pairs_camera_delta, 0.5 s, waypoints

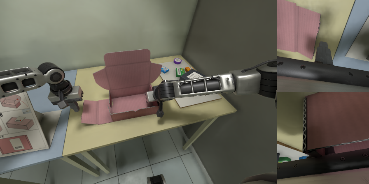R 78 32 628, -13 16 98, -97 16 -16, 10. L -292 79 537, 1 68 73, -98 16 -14, 0. Base. Head -10 47. Camera 501, 0 -68 -73

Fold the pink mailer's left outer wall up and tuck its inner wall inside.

R: position x=+2 y=+12 z=+13 rotation rx=+1.5 ry=+0.4 rz=+0.5 grip=-1 | L: position x=+20 y=+10 z=+18 rotation rx=+1.3 ry=+4.0 rz=-3.6 grip=+1 | base forward=-1 left=+0 turn_left=+0.0 | head pan=-0.1 tilt=+0.0
